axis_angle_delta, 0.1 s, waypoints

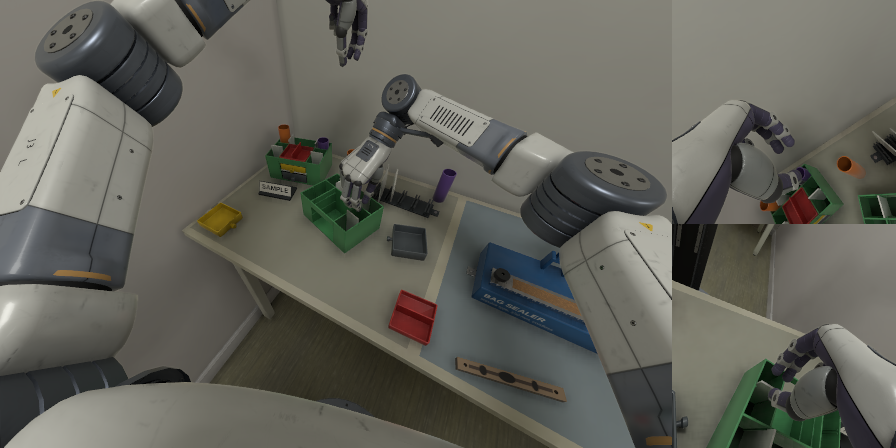R 533 60 149, -2 2 -100, -81 59 3, 14, tips 15 33 125, 23 61 125, 6 62 126, -10 40 66, -21 39 60. L 718 137 387, 6 3 -100, -96 29 -5, 27, tips 15 -26 125, 24 -68 125, 6 -68 125, -10 -40 66, -21 -39 59. Base. Head 14 49. Camera 125 20 534, 64 16 -75, 24 -97 0

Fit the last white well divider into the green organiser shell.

right position: 0.0 -5.1 1.1; rotation: 0.24 0.96 -0.17 0.2; gripper: 1.4; thumb: 0.0 0.0 0.0; middle: 0.0 0.0 0.0; ring: 0.0 0.0 0.0; little: 0.0 0.0 0.0
left position: -0.1 -3.3 -5.4; rotation: 0.14 -0.18 -0.97 16.9; gripper: 2.8; thumb: 0.0 0.1 0.0; index: 0.0 0.0 0.0; middle: 0.0 0.0 0.0; ring: 0.0 0.0 0.0; little: 0.0 0.0 0.0
base: 0.0 0.0 0.0
head: -0.1 0.0
